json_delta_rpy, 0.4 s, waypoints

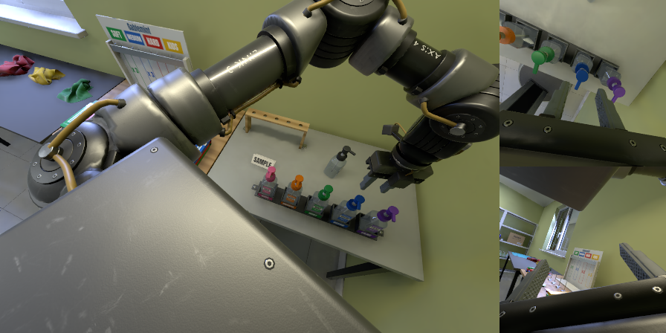R 154 173 263, 14 85 50, 78 -41 47, 110. L 506 -38 253, 1 0 -100, 53 -85 0, 42. Base. Head 43 56. Camera 101 48 708, 41 38 -83, 68 -73 0

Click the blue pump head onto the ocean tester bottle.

{"right": {"position": {"x": 0.4, "y": 0.4, "z": -0.3}}, "left": {"position": {"x": 0.1, "y": 0.5, "z": 13.7}, "rotation": {"roll": 0.1, "pitch": 0.3, "yaw": 0.0}}, "base": {"forward": -0.1, "left": 0.0, "turn_left": 0.0}, "head": {"pan": -0.1, "tilt": 0.0}}
